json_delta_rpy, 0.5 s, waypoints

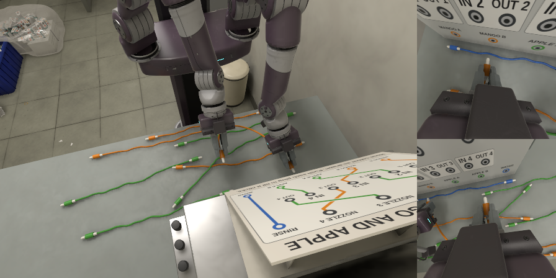R 495 -17 1022, 58 -1 -82, -1 -100 0, 15. L 555 208 929, 55 24 -80, 8 -97 -24, 15. Base. Camera 779 -108 1625, -48 9 -87, 25 97 -4

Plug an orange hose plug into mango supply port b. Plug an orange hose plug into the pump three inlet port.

{"right": {"position": {"x": 1.4, "y": 1.1, "z": 0.2}, "rotation": {"roll": 0.5, "pitch": 0.1, "yaw": 0.4}, "grip": 0.00}, "left": {"position": {"x": 32.3, "y": 6.2, "z": -26.0}, "rotation": {"roll": 0.7, "pitch": 0.3, "yaw": -4.7}, "grip": 0.00}}
